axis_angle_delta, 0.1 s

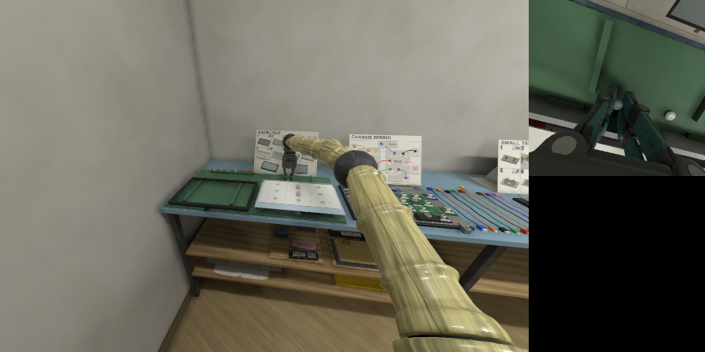R 1041 -279 40, 0 -1 -100, -26 -97 1, 14. Base. Head -8 27. Camera 141 -13 544, 88 -12 -46, -13 -99 0

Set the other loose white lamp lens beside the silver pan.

position: 0.0 -0.1 -0.2; rotation: 0.99 -0.15 -0.02 0.3; gripper: 0.8
